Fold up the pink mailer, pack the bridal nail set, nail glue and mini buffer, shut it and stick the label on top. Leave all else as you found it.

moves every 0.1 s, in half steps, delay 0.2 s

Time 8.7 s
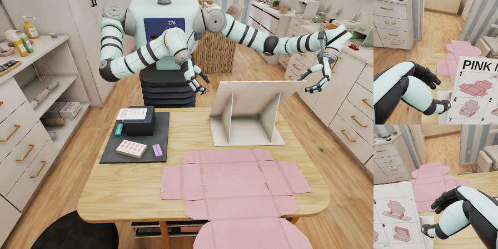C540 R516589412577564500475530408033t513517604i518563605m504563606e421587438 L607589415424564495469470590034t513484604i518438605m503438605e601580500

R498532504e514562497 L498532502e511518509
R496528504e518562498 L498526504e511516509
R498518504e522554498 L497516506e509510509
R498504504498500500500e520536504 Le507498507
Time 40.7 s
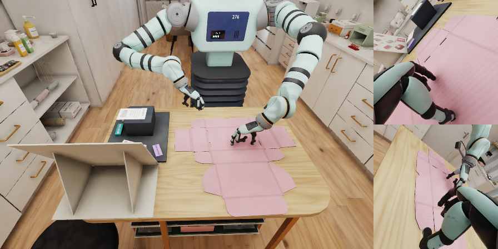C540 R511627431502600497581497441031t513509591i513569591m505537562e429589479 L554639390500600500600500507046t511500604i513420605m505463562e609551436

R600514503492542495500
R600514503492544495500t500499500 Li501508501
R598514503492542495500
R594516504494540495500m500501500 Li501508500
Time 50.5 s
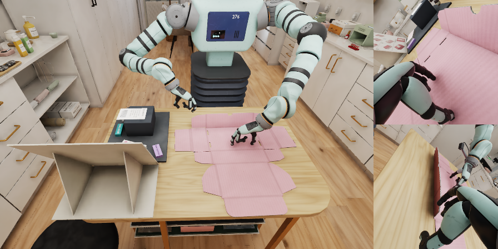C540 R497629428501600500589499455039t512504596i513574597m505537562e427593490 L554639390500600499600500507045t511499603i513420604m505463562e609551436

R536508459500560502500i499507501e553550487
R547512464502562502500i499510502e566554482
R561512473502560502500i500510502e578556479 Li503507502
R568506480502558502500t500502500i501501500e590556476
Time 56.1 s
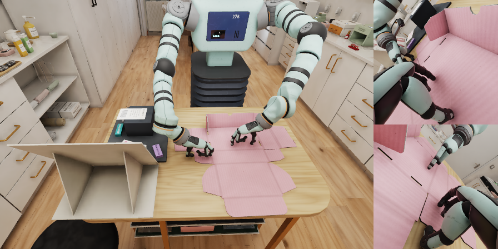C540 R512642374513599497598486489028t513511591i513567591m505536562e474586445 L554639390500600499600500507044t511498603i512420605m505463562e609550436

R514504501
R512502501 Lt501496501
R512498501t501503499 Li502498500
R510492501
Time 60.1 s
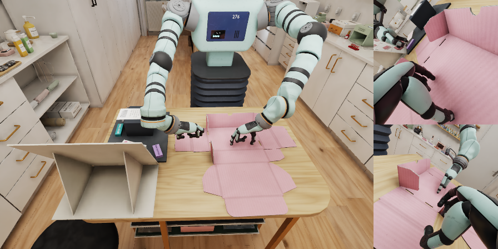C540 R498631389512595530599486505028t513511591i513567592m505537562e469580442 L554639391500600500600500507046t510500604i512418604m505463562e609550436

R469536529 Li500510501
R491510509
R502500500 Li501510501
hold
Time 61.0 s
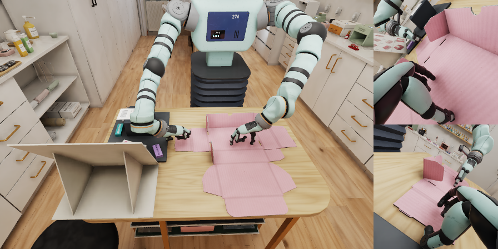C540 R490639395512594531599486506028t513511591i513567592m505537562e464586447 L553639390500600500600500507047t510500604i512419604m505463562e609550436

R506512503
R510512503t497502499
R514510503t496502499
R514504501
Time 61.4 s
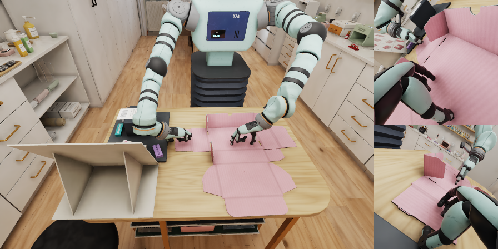C540 R492641395510595531599487506029t516510591i513567592m505537562e466586446 L554639391500600499600500507045t510499603i512419604m505463562e609550436

R516504503t496501500
R516502503
Rt496503499
R512498501t496504499 Li501510502
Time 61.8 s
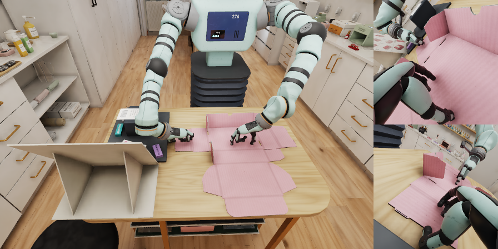C540 R493642395511595531599487506030t514509591i513567592m505537562e466587447 L553639390500600499600500507045t510500603i513420604m505463562e609551436

R512494501t496505499
R512490501
R512484501t497506498
R514482499t497507497
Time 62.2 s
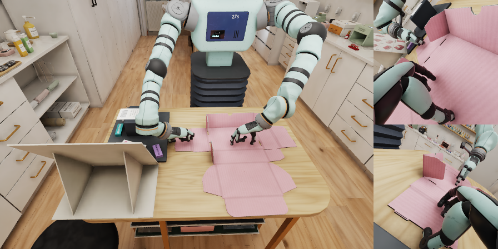C540 R494641396511594531599487506031t513508592i513567592m505537562e465588448 L554639390500600500600500507045t511500603i513420605m505463562e610551436

R516482499t498508496 Li501509501
R518478500
R522476502t497509496 Li500508501
R524478502t497508496
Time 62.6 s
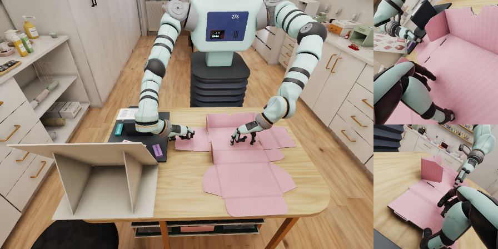C540 R494638396511594531599486506031t513508592i513567592m505537562e464588449 L554639390499600500600501507045t511500603i513421605m505463562e610551436

R522482500t498508495 Li500506500
R502496498 Li500505500
R482516498 Li501504500
R482536496501498494500t497504497 Lt502493501
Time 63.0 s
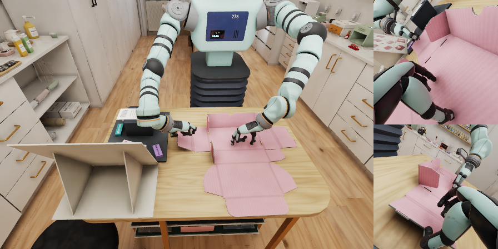C540 R495633396511595531599487505027t513512590i513567592m505537562e462588449 L554639390499600499600501507043t510499603i512422605m505463562e610551436

R492546495501498492500t498501498 Li501504501
R508530501t501495502
R522508502500500502500t502493503 Li500504501
R518500504499500514500t502492503 Li500503501
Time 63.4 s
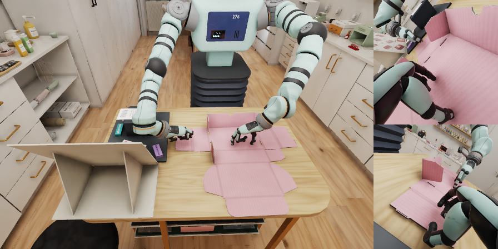C540 R493641395515594532598482506021t511519588i513567592m505537562e467586446 L554639390500600500600500507043t511498604i513421604m505463562e609550436

R511500507500500528500t501494502
R510496505498500542500 Li500502501
R510488501495500552500t501499500 Li500502500
R510486499495502558500t500501500 Li500501500
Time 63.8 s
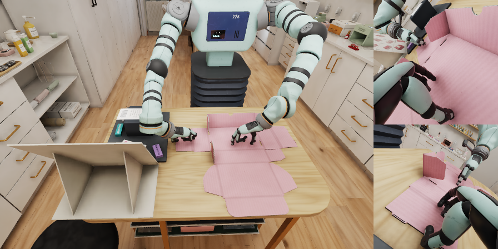C540 R496641396500595531600498506029t513510591i513567592m505537562e465589449 L554639390500600500600500507043t511498604i513421605m505463562e609550436

R512486499497502558500i500497500
R514488499497500556500t500507500i501492500
R514486499498500546500t501512500i501488500 Li501500500
R520478500499500508500t502512500i502488500
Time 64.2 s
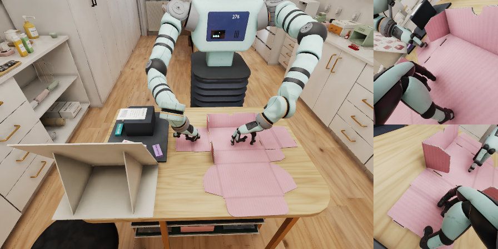C540 R497638396455585527589546505026t513511591i513565592m505537562e467586446 L554639390500600500600500507043t511498604i513421605m505463562e609550436

R526474502503500470500i500495500
R526474502504500452500t501505500i501496500 Lt501495501i500500501
R524478502504500450500t500503500i500498500 Li500499501
R522484500504500456500t499497499i501496499
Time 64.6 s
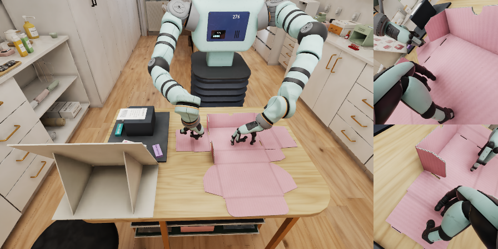C540 R502634397461588528592539505010t515523591i514555592m505537562e467586446 L554639390500600500600500507043t511497604i513421604m505463562e609550436

R516490499503500464500t500503497i502491496m500500498
R502496498502500476500t500501500i499500500m500500501
R490500499501500490500t500503499i500497499m500500499 Li500498499
R492502499500500496500t501509497i501493497m500500498 Lt501496500
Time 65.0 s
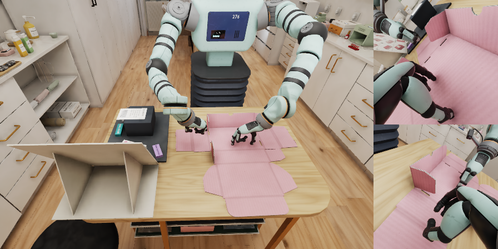C540 R507631397489595530599510506006t514524590i516549590m505537561e465588448 L554639390500600500600500507042t511497604i513421605m505463562e609550436

Rt500503500i500496501m500500501 Li500497499
Rt500503501i500497502m500500501
Rt500501502i500499503
Rt500503501i500497501 Li500497500
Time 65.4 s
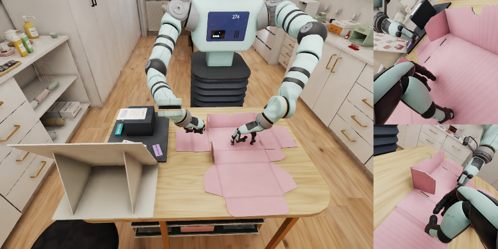C540 R505631397492595530600506506000t515530589i516545590m505536561e465588448 L554639390500600500600500507043t511497604i513421604m505463562e609550436

Rt500504501
Rt500505500 Li500497500
R500500498499500506500t500505500 Lt501496501
R504512498498500526500t500504497i501495496 Li500496499
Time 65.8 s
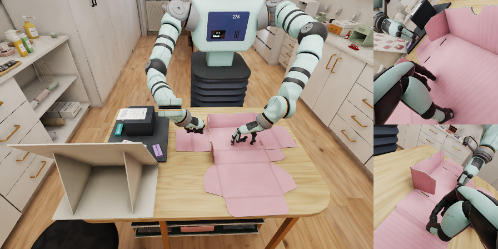C540 R505631397491595530600507506000t515533591i516543592m505536562e465588448 L554639390500600500600500507043t511497603i513420604m505463562e609550436

R508518501498500542500t500502498i501496497m500500497
R508488499500500522500i501496498
R508454499501500494500 Lt501496501
R516444501499500488500m500500498 Li500496500
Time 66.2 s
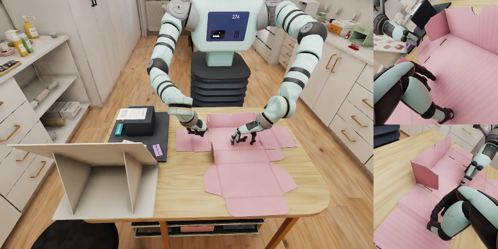C540 R506632397474592529597525506000t514534590i516542591m505537560e467586446 L554639390501600500600499507043t511497604i513420604m505463562e609550436

R526448502500500496500m500500498 Lt501497501
R538456501502500502500i500498498
R542466502502500504500t500501499 Li500495500
R516484499500500498500t501499499i500502499m500500501
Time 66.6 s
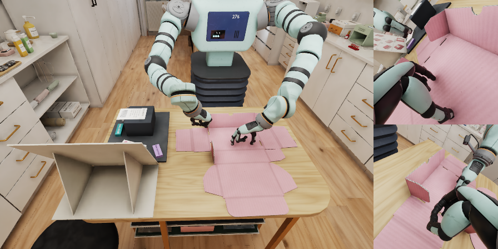C540 R512621397477593529597522506000t514533590i516542592m506537558e466582444 L554639390500600500600500507043t511497604i513420605m505463562e609550436

R486500497501500488500t500495500i499507500m500500502
R472506498502500482500t500493501i499511501 Lt501498501i500497499
R470508497502500480500t500493501m500500502
R474512498502500482500t500496500m500500502 Li500499499
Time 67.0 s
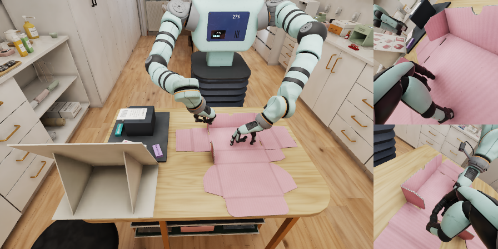C540 R511620397486595529599513506002t514528590i515550592m506537559e465583445 L554639390501600500600499507045t511498604i512417604m505463562e609550436

R476514498502500482500t500498500m500500503 Lt501497500
R476514496502500482500 Li500499499
R478510498501500484500t500498500i499502499 Lt501498500i500501500
R482484498501500490500t500495501i499504500
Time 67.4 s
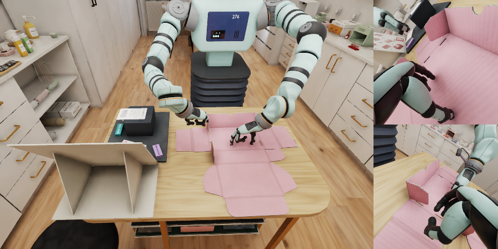C540 R505623397499595530600499506006t514526590i515553592m506536562e462586448 L554639390501600500600499507045t511498604i512417603m505463562e609550436

R488460499t500498500i499502500
R500452498t499493501i499506500 Lt501497501
R514452499500498498500t499490500i499510500 Li500502501
R538456501501500494500t498490500i499511499 Lt501496501
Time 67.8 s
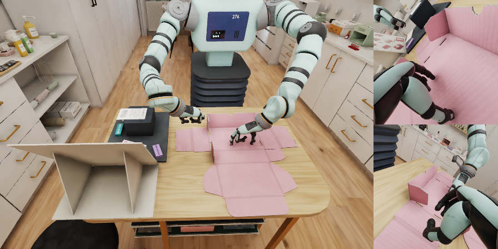C540 R503616397502595530600496506012t514522591i514557592m506536562e458583448 L554639390501600500600499507046t511499603i512418603m505463562e609550436

R560460501503500490500t499492500
R572462500503500488500t499496500 Li500503501
R572468502501500488500i500501500 Li501503501
R544480502t500499499
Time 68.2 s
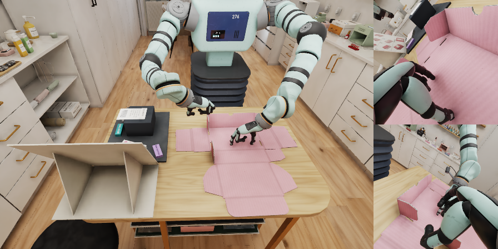C540 R515607397508595531599489506027t513512591i513567591m506536562e462581445 L554639390501600500600499507046t510499604i512418604m505463562e609550436

Li501504501
R502498498500500498500
R500500498
Li501505501
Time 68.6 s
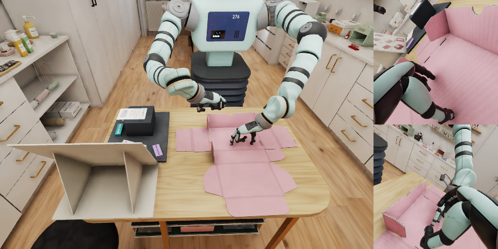C540 R521604398511594531599486507028t513511590i513568591m506536562e465581444 L554639390501600500600499507045t511499604i513418604m505463562e609550436

R496504500e504508502
R466528497
R436554494 Li501505501
R422564493 Li501506501
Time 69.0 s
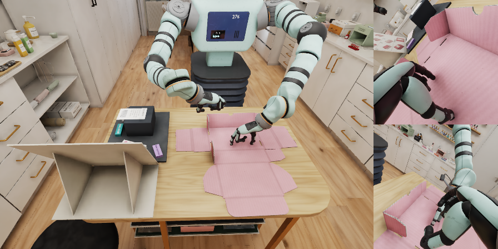C540 R517607397512594531599486506028t513511590i513568591m506536562e464583445 L554639390501600500600499507045t511499604i513418604m505463562e609550436

R420566493
R424568493
R432570494 Li501506501
R452578496
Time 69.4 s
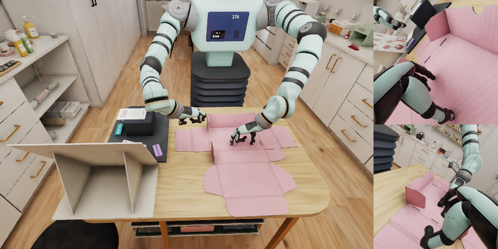C540 R500622396512594531599485506028t513511590i513568591m506536562e459586449 L553639390501600500600499507046t511499604i513418604m505463562e609550436

R472584496 Li501507501
R490568497
R502546498
R504524498
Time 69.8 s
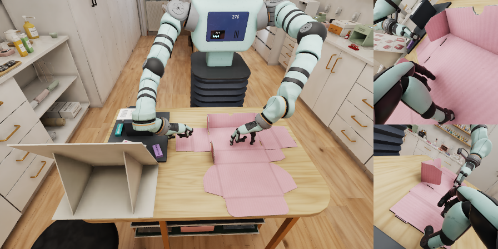C540 R492640396513594532599485506028t513511590i513568591m506536562e464586447 L553639390501600500600499507046t511499604i513419604m505463562e609550436

R504506500 Lt501495501
R510506503 Li501507501
R516506501
R520506502t499500500
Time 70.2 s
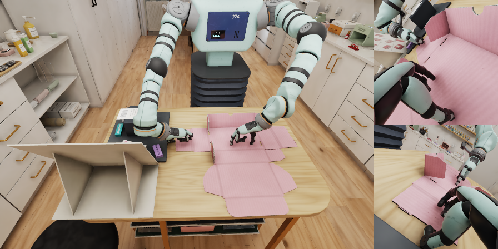C540 R493642395511595531599486506028t514511590i513568591m506536562e466586446 L553639390501600499600499507046t510499604i512419604m505463562e609550436

R520504504 Li501507502
Rt498501500
Rt498503500
R512506503 Lt501494501i501507501
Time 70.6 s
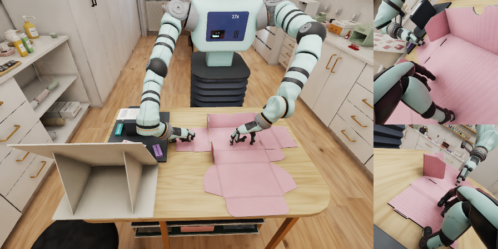C540 R494642395511595531599487507031t514508591i513568591m506536562e466587447 L553639390500600499600500507046t510500604i512420605m505463562e609550436

hold
Rt497505499
R512506503
R514504503 Lt501493500
R514500503t497506498 Li502506500
R514494503t497506498
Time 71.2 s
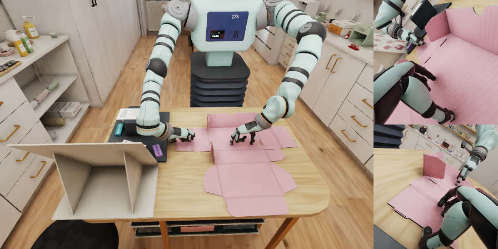C540 R494642395510595531599487506031t514509591i513568591m506536562e466587447 L553639390500600500600500507046t510500604i512420605m505463562e609550436

R514490501t497507498
R514484499 Lt501492501
R516482499t497507497
R518480502
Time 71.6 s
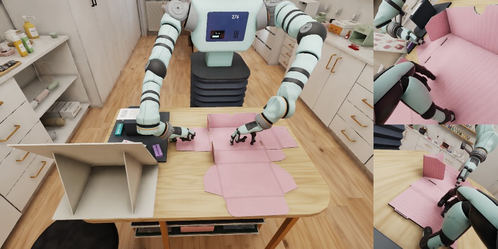C540 R494640396511594531599487506030t513509592i513568591m506536562e465588448 L554639390500600500600500507047t511501604i513420604m505463562e609550436

R518478502
R518478502t497506496 Li500504501
R518486500
Rt497506496 Li500503502
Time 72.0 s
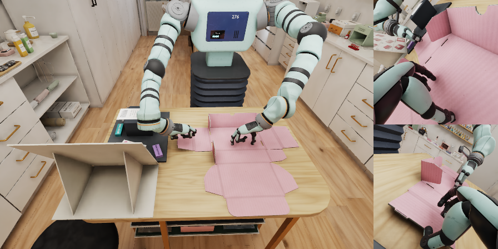C540 R496636396511595531599487506029t513511591i513568591m506536562e463588449 L554639390500600500600500507047t511502604i513422604m505463562e610550436

Lt502490501
Li501502501
R516498499 Li501501501
R520492502500502498500
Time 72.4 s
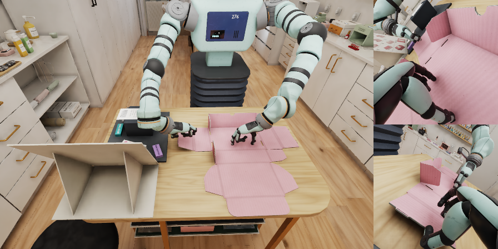C540 R496636396511595531599487506028t513511591i513568591m506536562e463588449 L554639390499600499600501507046t510501604i513422605m505463562e610551436

R526484502 Li501500500
R530484503 Lt502490500
R526490502502500498500 Li501499500
R504504500 Li500499500
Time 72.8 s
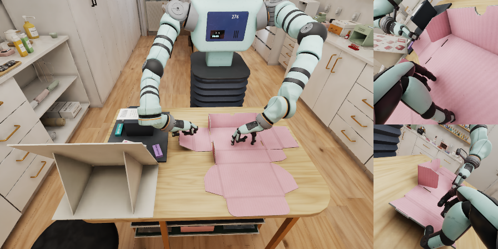C540 R498632396511595530599487505028t513512590i513568591m506536562e462588450 L554639390499600499600501507046t510501604i513421605m505463562e610551436

R482520500 Li500499500
R480542498
R484554497t498500499
R496536498
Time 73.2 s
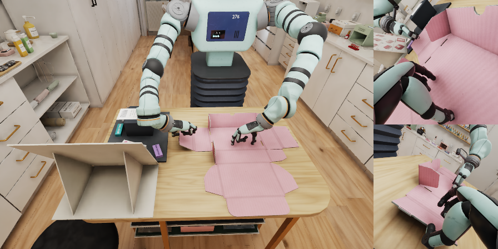C540 R494637396512594531599486505024t512515589i513568591m506536562e462588449 L554639390500600500600500507045t510499603i513419604m505463562e610550436

R502510498t499498500
Rt500497500
R502498500t500497500
Rt501497500
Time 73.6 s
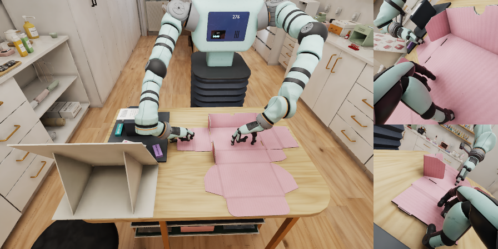C540 R494641396512594531599486505025t511514589i513568591m506536562e465588448 L554639390500600500600500507045t511499603i513419604m505463562e610550436

R500500500t502497501
R502502500501500494500
R504504502501500490500
R508502503501500492500
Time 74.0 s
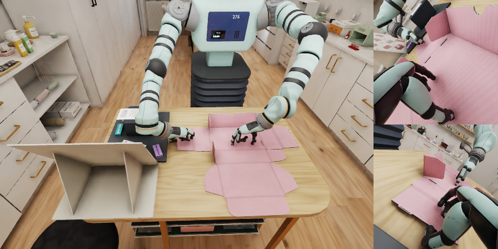C540 R494642396514594531599484505028t512511590i513568591m506536562e465588448 L554639390500600500600500507045t511499603i513419604m505463562e609550436

R512502501
R516502501 Li499501501
R518502502500500502500
R518502504501500514500t499503499
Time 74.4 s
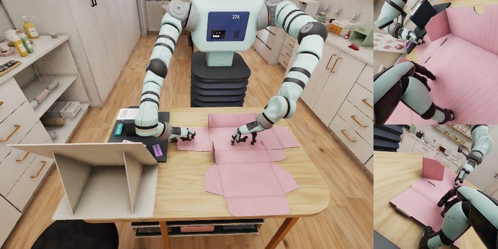C540 R496641396516594531598482505031t514508591i513568591m506536562e466588448 L554639390500600499600500507045t511499603i513420605m505463562e610550436

R518502506499500530500t499504499
R520494504498500544500t499506499
R522488502498500552500 Li500498499
R524486502497500556500t500507498 Li500497499
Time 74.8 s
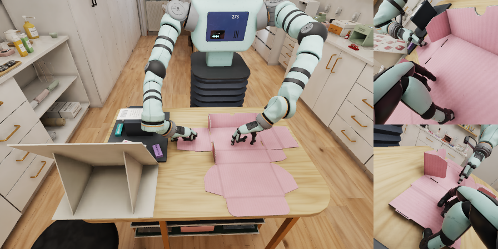C540 R496641397496595530600503505032t513507592i513568591m506536562e464590450 L554639390499600500600501507044t511499603i513422605m505463562e610551436

R526488502497502554500t500508497
R522492502497502534500t501509497 Li500497499
R516496499499500512500t500510496
Rt500511495 Li499497500
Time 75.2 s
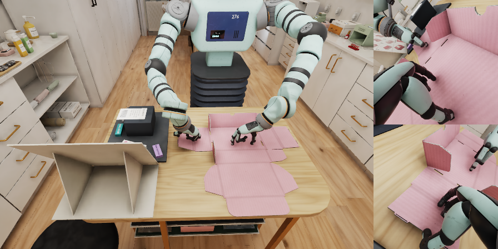C540 R497639397462588528592538504032t513507593i513568591m506536562e465587447 L554639390500600500600500507044t511498603i513421604m505463562e610550436

Lt501494501i499497500
R514500501500500496500t499511493 Li499496500
R516492499502500478500
R516486499504500458500
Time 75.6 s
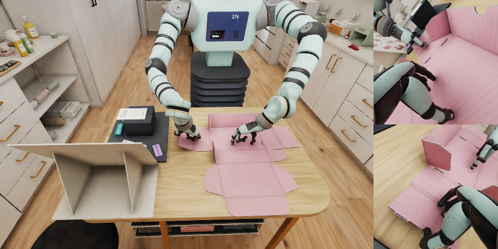C540 R496638397462588528592539504031t513508593i513568591m506536562e465587447 L554639390500600500600500507044t510499603i512421604m505463562e610550436

R518480500502500450500t498510492 Lt502493501i500494499
R520478500502500450500 Li500493499
R524480500504498452500t497509492
R528482500504498458500t496507493 Li500492499
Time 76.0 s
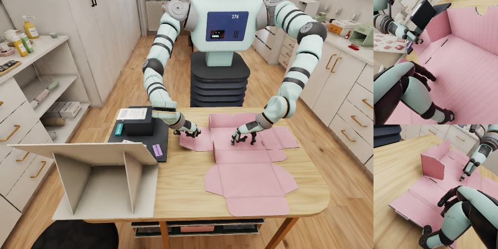C540 R498634397493595529600506504027t516512591i513568591m506536562e462588449 L554639390500600499600500507044t510500604i512423604m505463562e610551436

R532490501502500474500t494505495 Li501491499
R532498501t495499498 Li501491499
R524488500t499493503 Li501500500
R516488501t501490504 Li500503501
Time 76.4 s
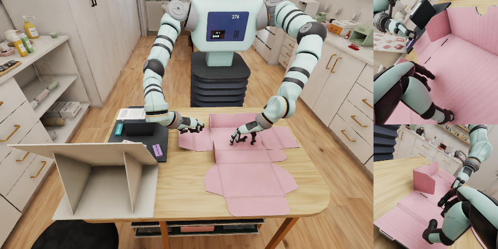C540 R504630397512594531599486505018t512521586i513568591m506536562e463589450 L554639390502600500600498507047t511499604i513414604m505463562e609550436

R490488501 Lt502494501i500505501
R462492499t501495502 Li500505501
R450512496500500498500 Lt502493501i500506501
R452532496501500494500 Lt501493501i500506501
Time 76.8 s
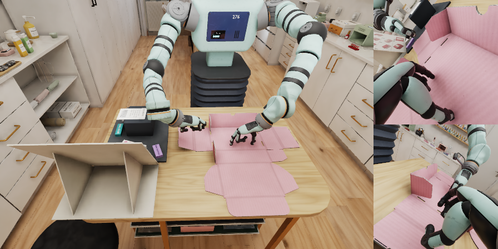C540 R502628397512594531599486505027t513512590i513568591m506536562e461589450 L554639390501600500600499507048t510499604i512415604m505463562e609550436

R464550497501500492500 Li500507501
R478560498501500492500 Lt501492501
R490540499 Li501508501
R500512500500500500500 Lt502491500
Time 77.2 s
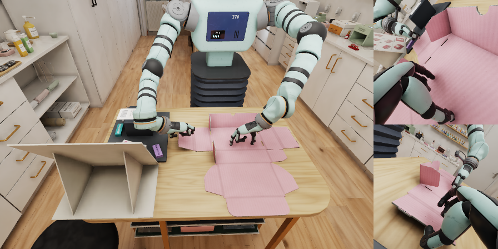C540 R493639396518593531598479504028t513511591i513568591m506536562e463588449 L554639390501600500600499507048t510500604i512416604m505463562e609550436

Li501508501
Li501509501
R504498498498500500500 Lt502491500
R518500500488502501500 Li501511502
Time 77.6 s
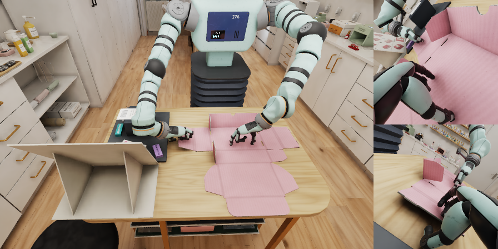C540 R493641397519593531598479504028t513511591i513568591m506536562e464588448 L554639390501600500600499507047t510500604i512416603m505463562e609550436

R532500505479504506500 Lt501491500
R526502506484504517500 Li501511502
R516502505495502530500 Li501512502
R510496503498500544500 Lt502491500i501513502
